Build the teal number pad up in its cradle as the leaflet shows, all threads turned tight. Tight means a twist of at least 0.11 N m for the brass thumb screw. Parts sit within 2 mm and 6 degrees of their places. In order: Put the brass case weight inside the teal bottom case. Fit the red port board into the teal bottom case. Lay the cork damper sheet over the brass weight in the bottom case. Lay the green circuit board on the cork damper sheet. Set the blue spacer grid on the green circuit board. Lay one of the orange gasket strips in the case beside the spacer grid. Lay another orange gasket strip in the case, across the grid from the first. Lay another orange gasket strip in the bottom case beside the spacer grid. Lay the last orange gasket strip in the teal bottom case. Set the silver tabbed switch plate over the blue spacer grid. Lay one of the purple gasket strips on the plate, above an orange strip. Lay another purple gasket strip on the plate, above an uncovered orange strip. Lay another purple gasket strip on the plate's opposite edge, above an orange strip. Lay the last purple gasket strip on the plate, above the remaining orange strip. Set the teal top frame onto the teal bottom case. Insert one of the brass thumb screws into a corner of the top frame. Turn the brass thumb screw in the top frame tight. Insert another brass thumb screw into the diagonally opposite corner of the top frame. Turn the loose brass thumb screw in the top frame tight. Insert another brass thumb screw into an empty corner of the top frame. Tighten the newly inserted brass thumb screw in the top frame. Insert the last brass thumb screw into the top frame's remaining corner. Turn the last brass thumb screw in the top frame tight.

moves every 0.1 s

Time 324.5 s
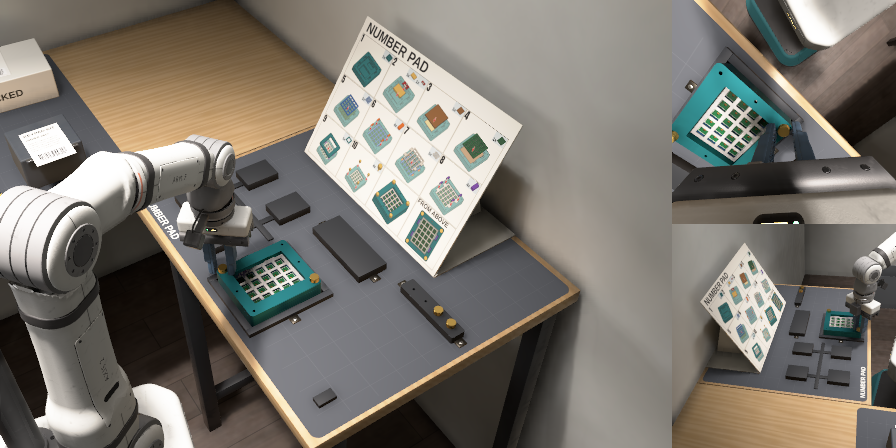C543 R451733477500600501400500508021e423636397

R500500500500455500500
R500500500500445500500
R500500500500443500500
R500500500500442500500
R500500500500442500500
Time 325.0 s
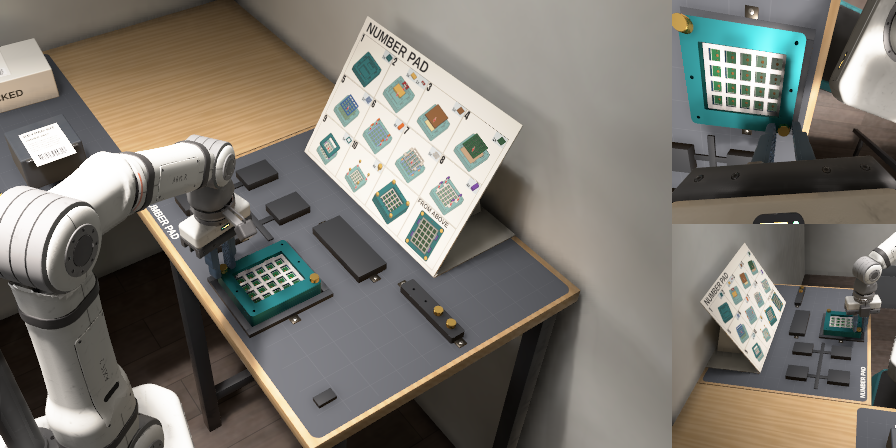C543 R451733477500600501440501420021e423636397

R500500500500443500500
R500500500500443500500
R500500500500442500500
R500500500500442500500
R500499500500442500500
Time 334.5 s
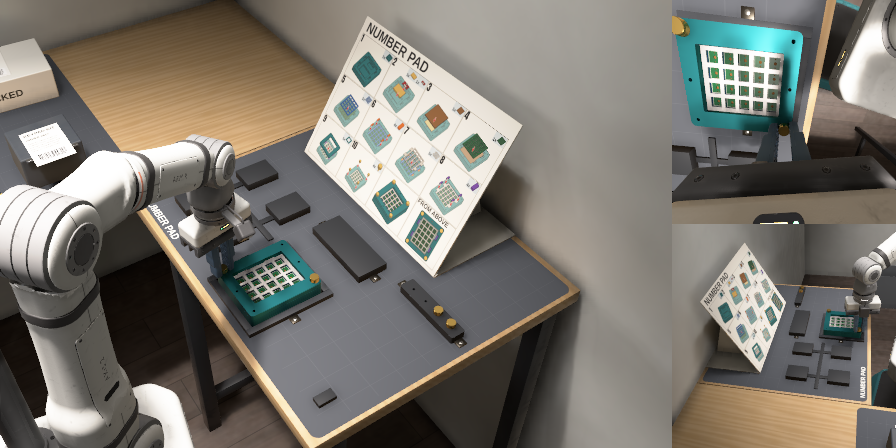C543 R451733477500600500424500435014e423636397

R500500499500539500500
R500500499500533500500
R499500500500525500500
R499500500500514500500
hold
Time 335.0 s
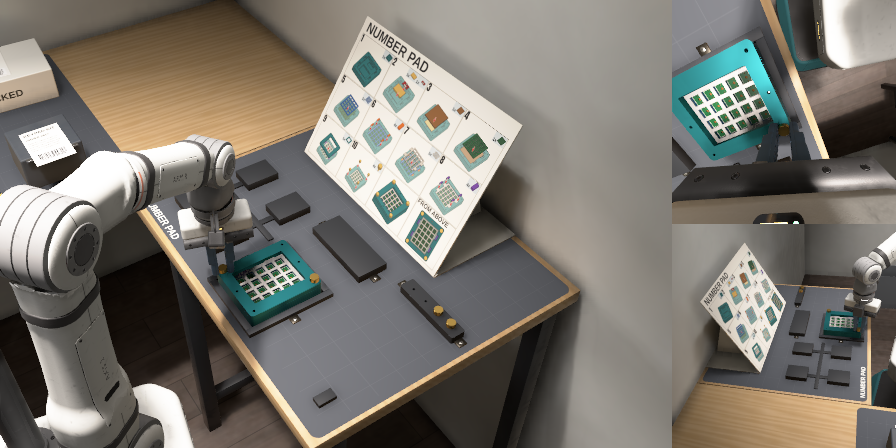C543 R451733477501600500403501474014e423636397

hold
R499500499500500500510
R499500499500499500509
hold
hold
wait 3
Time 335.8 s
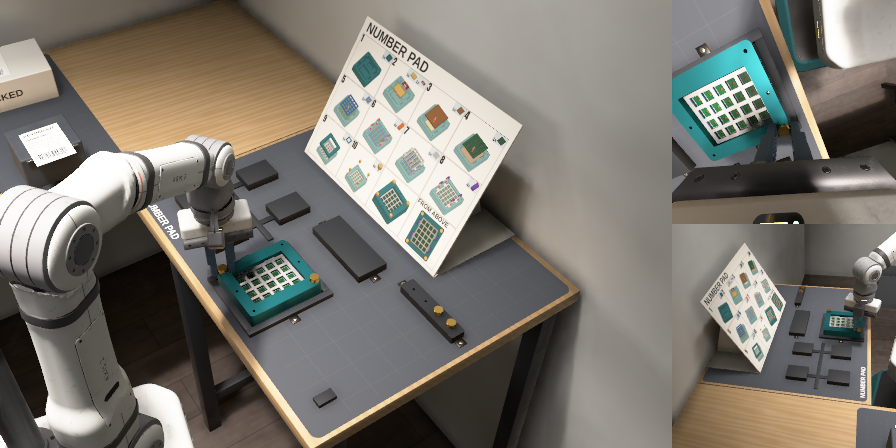C543 R451733477501600500404501474022e423636397

R500499500
hold
hold
hold
R502492500
R506484499500498500500
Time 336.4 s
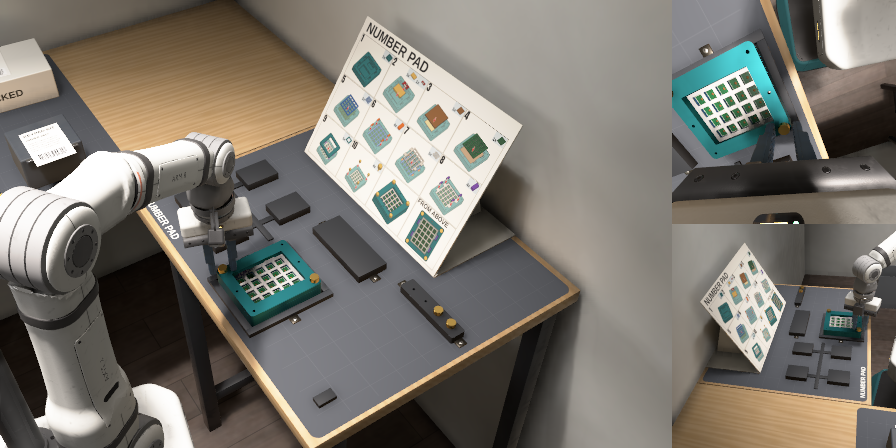C543 R452731477501600501404501473023e423636396

R520484496500496500500
R535489493500496500500
R551495490500496501500
R560498488500495500500
R565499487500495500500
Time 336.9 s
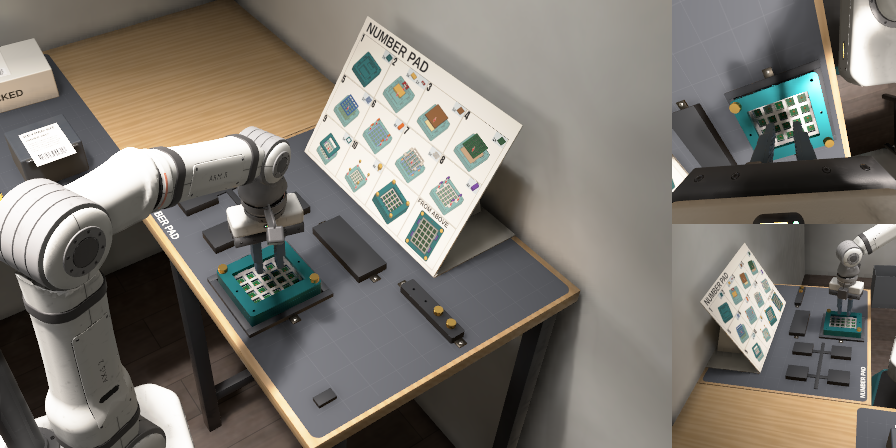C543 R475727472500600501406500465023e425636399

R565500487499495499500
R565500487499495499500
R565500487500495499500
R566500487500495500500
R566500487500495499500
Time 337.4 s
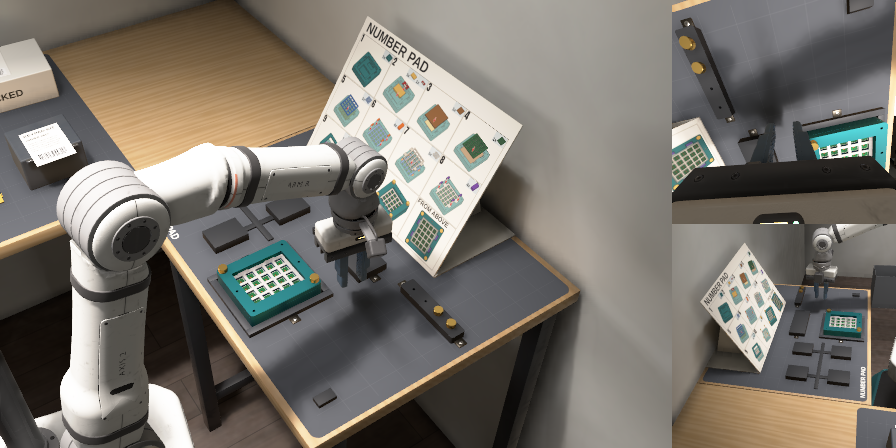C543 R509727465499600501410499457023e439638408

R566501487499495499500
R564501487500495499500
R557504490500495499500
R546507491500495499500
R531511494499495499500
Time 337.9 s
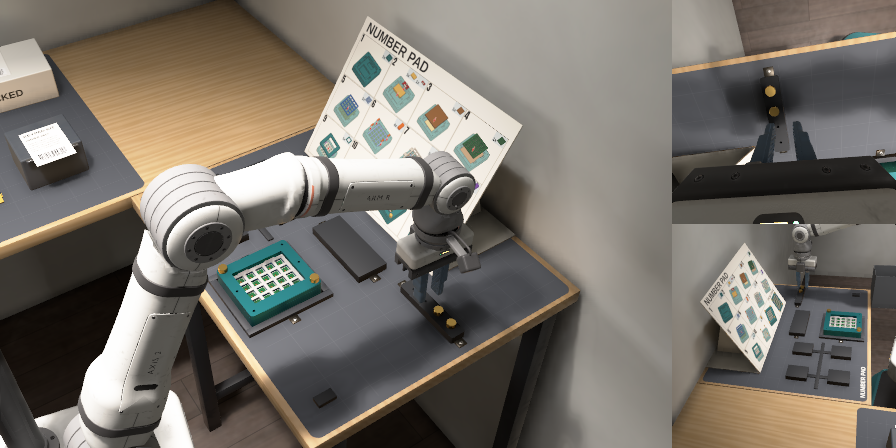C543 R538729459500600500414500449023e458645415

R518515497499496500500
R508514499500497500500
R503511500
R500505500500499499500
hold
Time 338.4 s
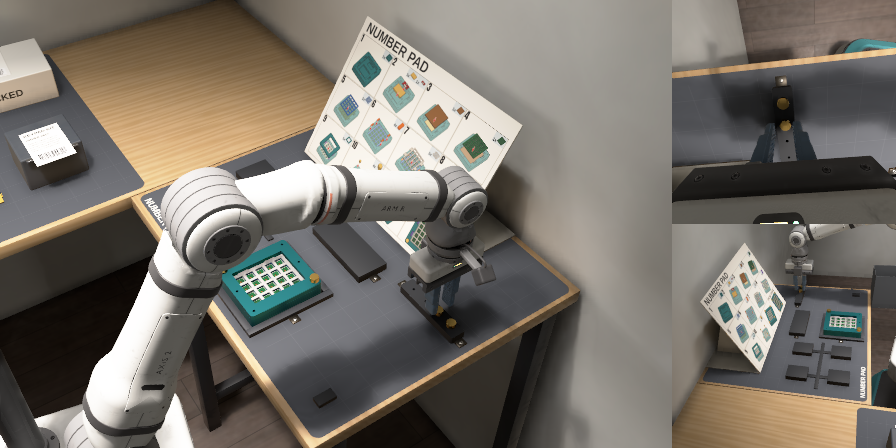C543 R541734458500600500416500445023e463647416

hold
hold
R499501499
R499502498500501500500
R499505498
R499507499
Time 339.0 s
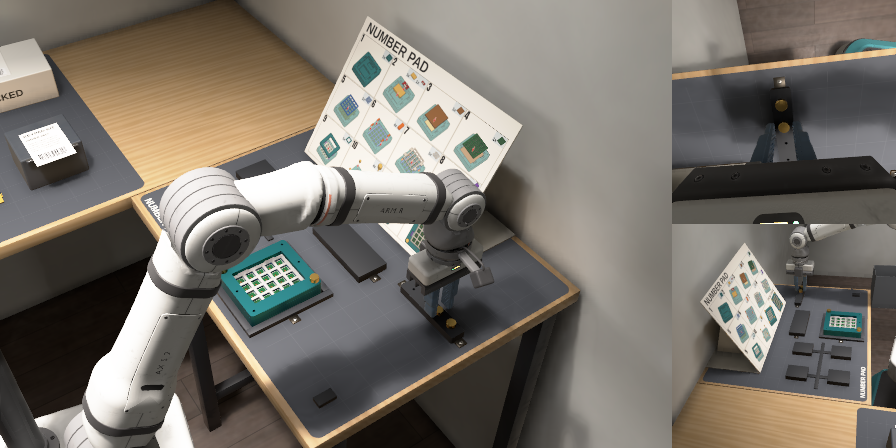C543 R541735458500600500416500446023e463647416

R500507500
R500505500
R500502500
hold
R500499500500500500484
R500500500
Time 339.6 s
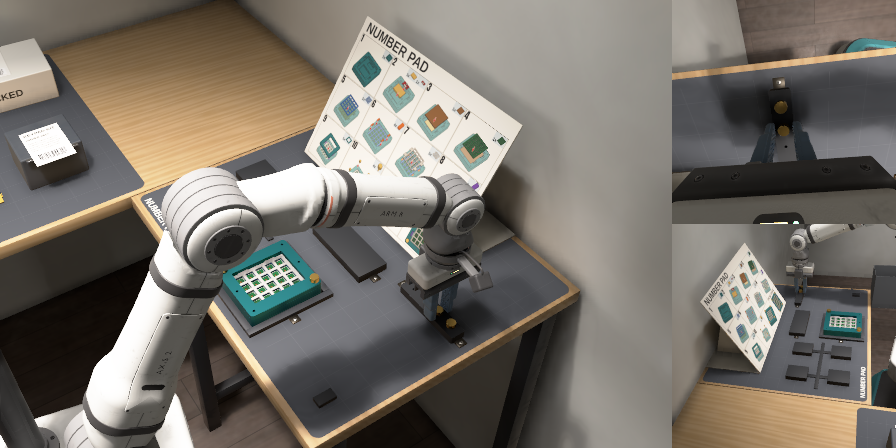C543 R541738458500600500416500446023e463647416

hold
hold
hold
hold
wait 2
R500491500
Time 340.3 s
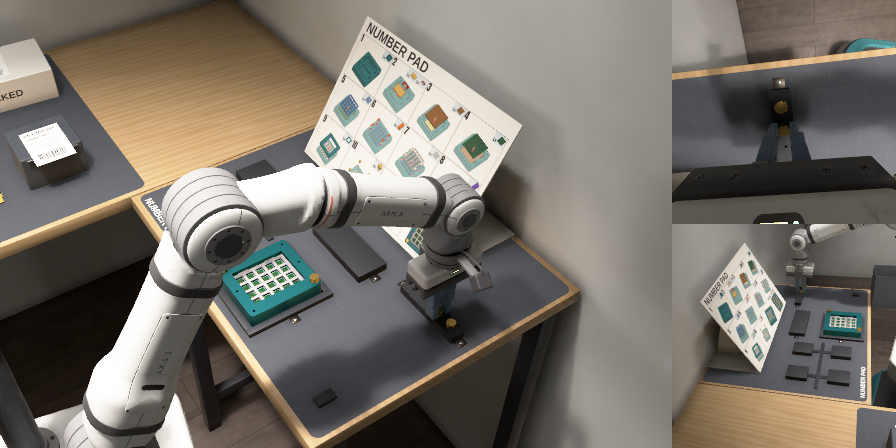C543 R541737458500600500416500446014e463647416

R500482500500499500500
R497476502500492500500
R492477504500483500500
R477478513500473500500
R462481521500465501500
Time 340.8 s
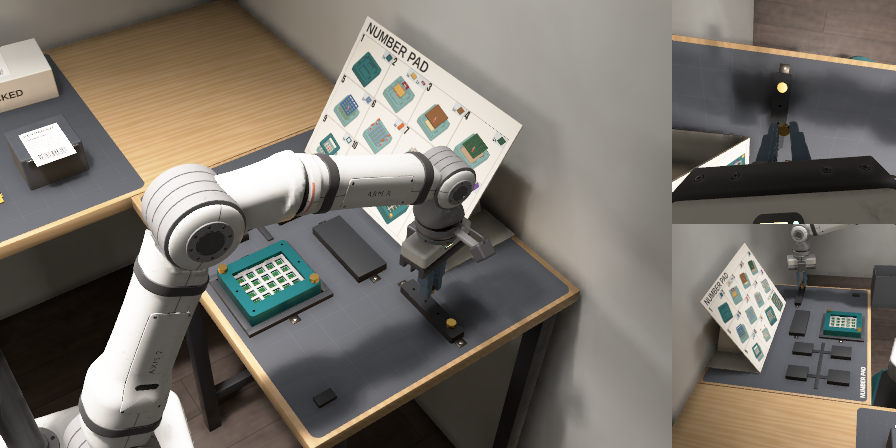C543 R534726462500600500435500424014e458645415

R452488526500461501500
R450495527501461501500
R450499527501461501500
R450500527500461501500
R450500527500461500500
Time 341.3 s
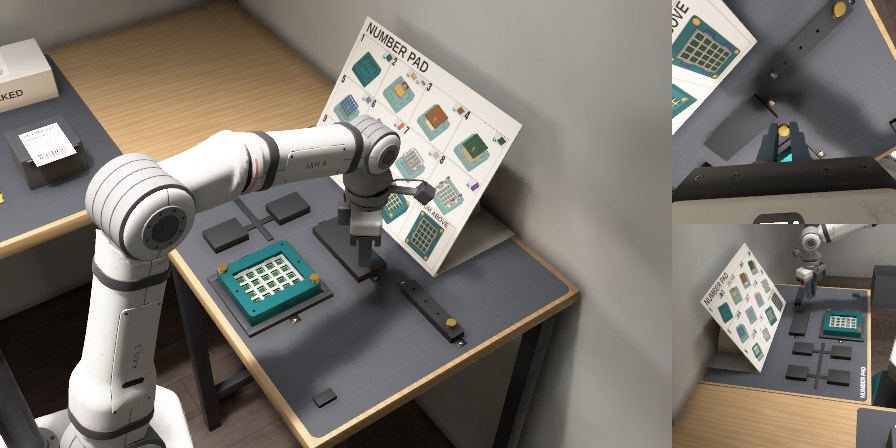C543 R508724476500600500502500400014e444640415

R450500528501460500500
R450500528501460501500
R451500527500461501500
R454500525500461501500
R460502521500461501500
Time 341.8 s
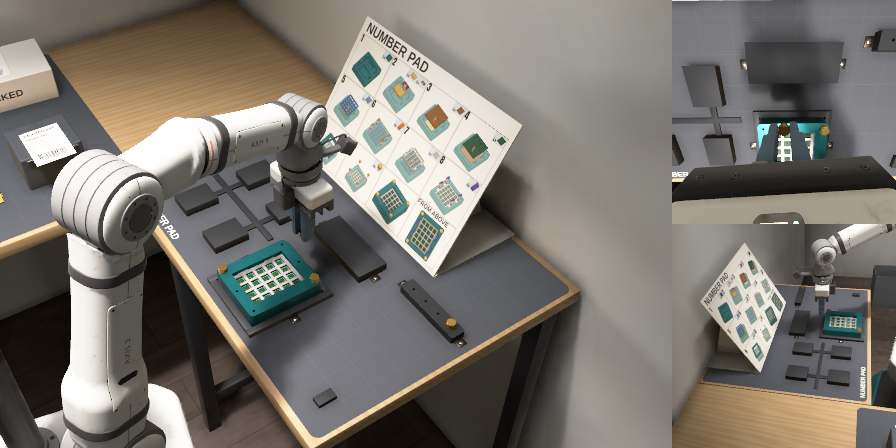C543 R483724490500600500568500426014e436639415

R471505516500461501500
R481508511500463501500
R490509506501474501500
R497509502501487500500
hold
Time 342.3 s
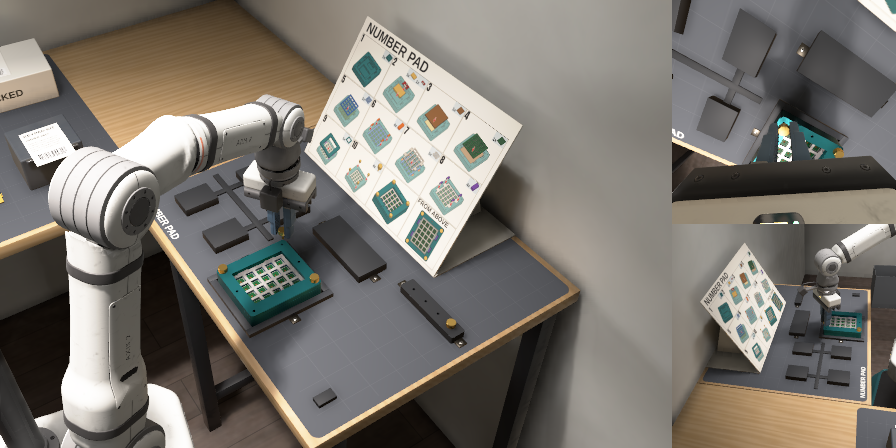C543 R476728494500600500593500464014e434639417

hold
R500500500
R500500500500500500500
hold
R499501499
R499503497
R499504497
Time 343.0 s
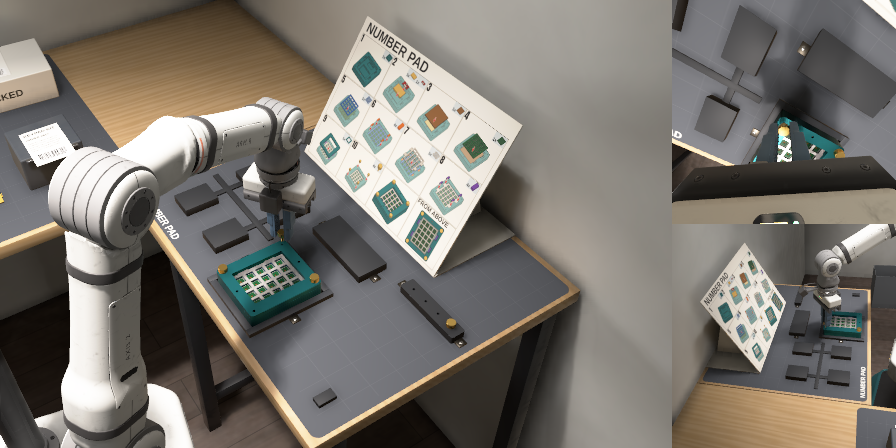C543 R476729494500600500593500464014e434639417

R499503498
R500503500
R500504500
R500506500
R500506500
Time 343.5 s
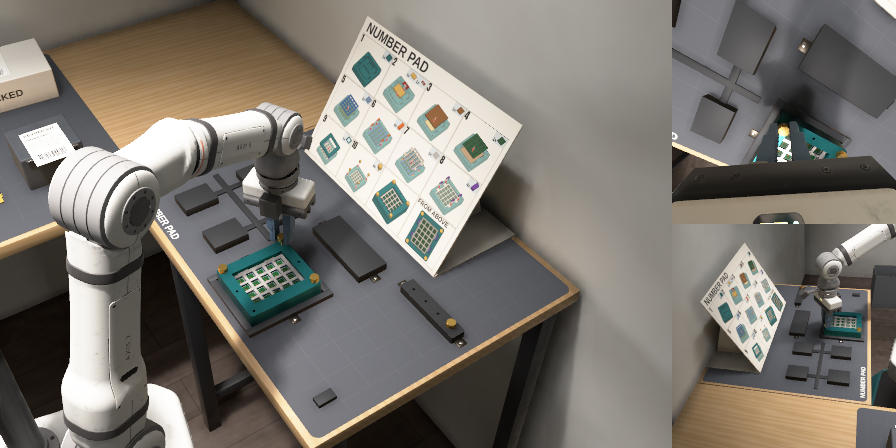C543 R475731493500600500593500464014e434639417

R500505500
R500503500
hold
hold
R500501500500521500500
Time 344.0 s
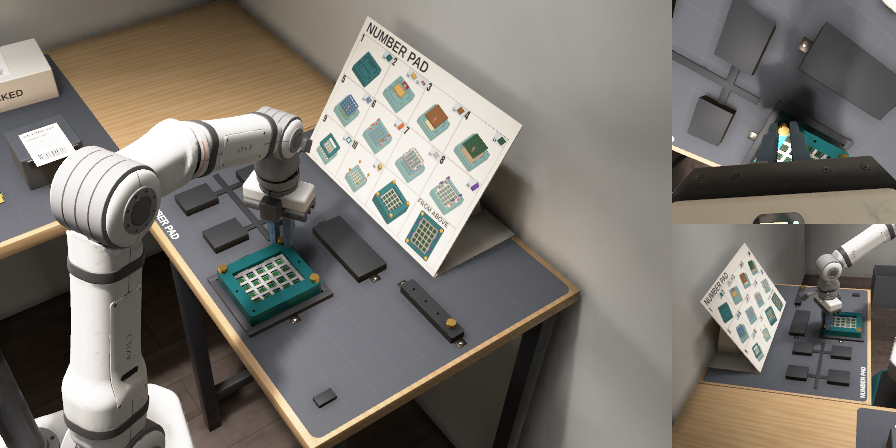C543 R475733493500600500593500464014e434639417

R500501500500542500500
R500501500500552500500
R500501500500553500500
R500501500499553500500
R500501500499553500500
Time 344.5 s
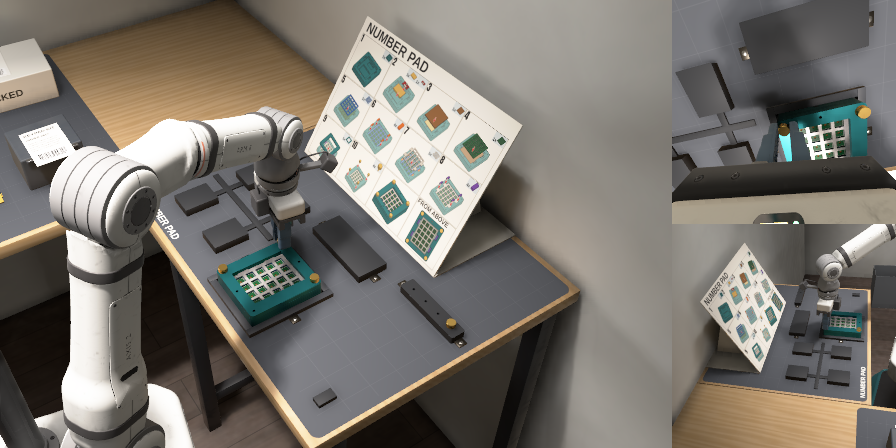C543 R475733493500600500534500406014e435639417

R500501500500553500500
R500501500500553499500
R500501500499553499500
R500501500500553500500
R500501500500554500500
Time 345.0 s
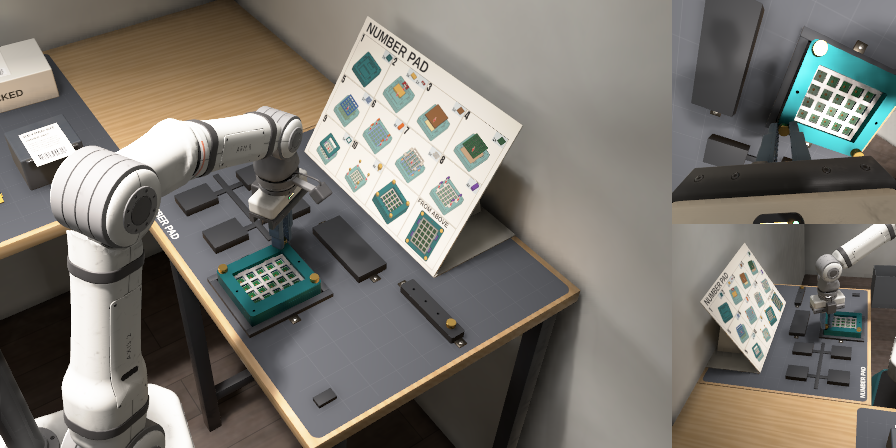C543 R475733493500600500451500413014e434639417

R500501500500554500500
R500501500500553500500
R500501500500552500500
R500501500500552500500
R500501500500549500510
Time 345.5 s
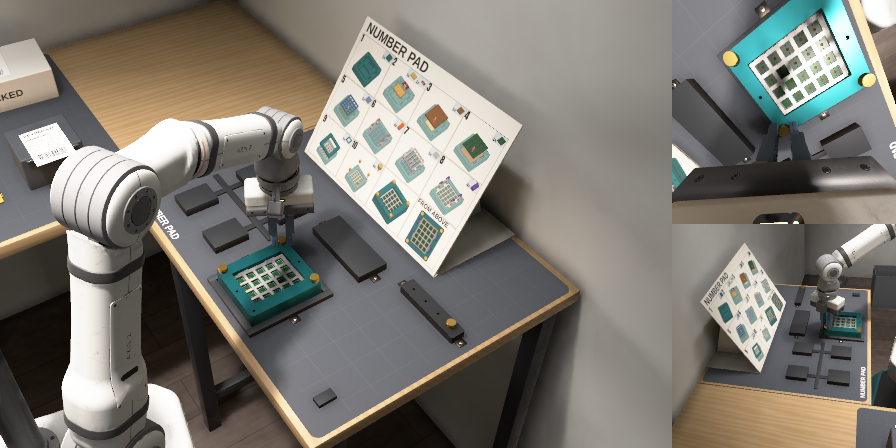C543 R475733494500600500400500491014e435639417

R500501500500532500507
hold
R500501500500502500500
R500500499500496500500
R500499500500477500500
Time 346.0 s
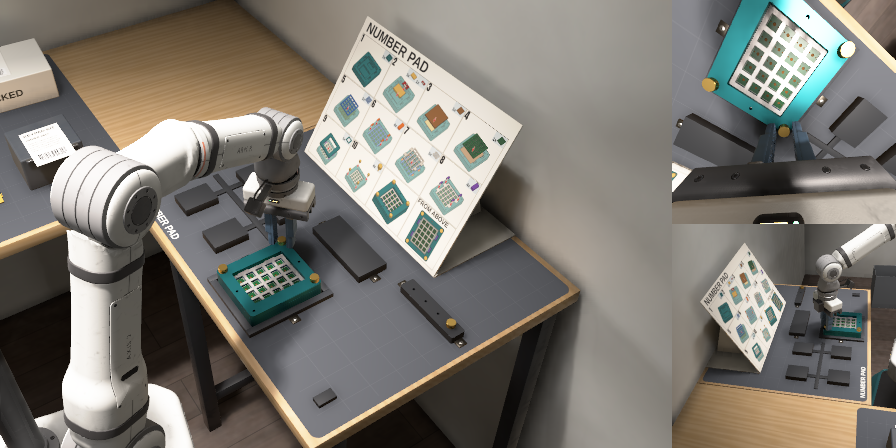C543 R475733493500600500404500526021e435639417

R500499500500456500500
R500500500500445500500
R500500500500442500500
R500500500500442500500
R500500500500442500500
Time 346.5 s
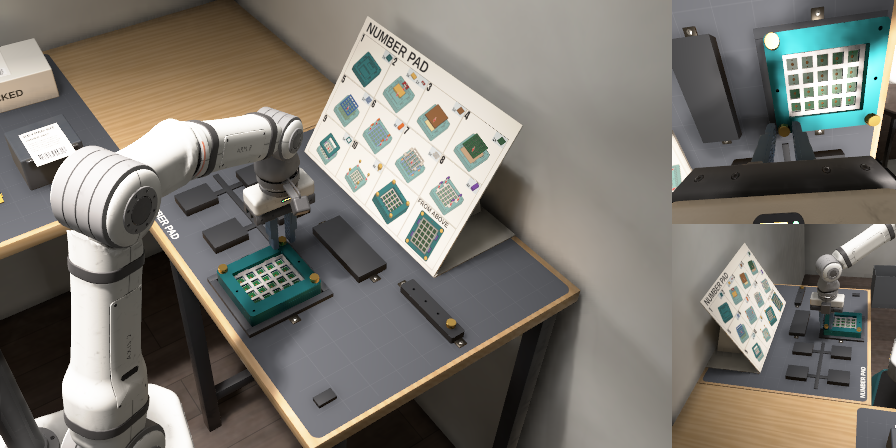C543 R476733494500600500421500438021e435639417

R500500500500442500500
R500500500500442500500
R500500500500443501500
R500500500500443501500
R500500500500442500500
